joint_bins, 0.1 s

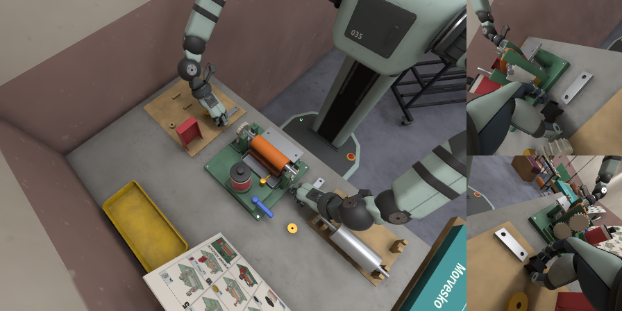R joints 116 30 12 82 -16 -44 -101, 517 -231 30, 1 -1 -100, -1 100 -1, 26, tips 12 20 104, 20 59 105, 5 59 105, -8 34 55. L joints 113 20 10 81 -25 -38 -89, 525 162 23, 0 0 -100, 0 100 0, 54, tips 12 -6 105, 20 -72 105, 5 -72 106, -8 -34 55. Torso joints 693. Base. Camera 779 164 715, -26 -34 -90, -72 69 -5

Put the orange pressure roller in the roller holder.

129 128 128 128 128 128 128 84 128 128 128 128 128 128 128 128 128 128 128 128 129 128 128 128 128 128 128 171 128 128 128 128 128 128 128 128 128 128 128 128 128 128 128 128
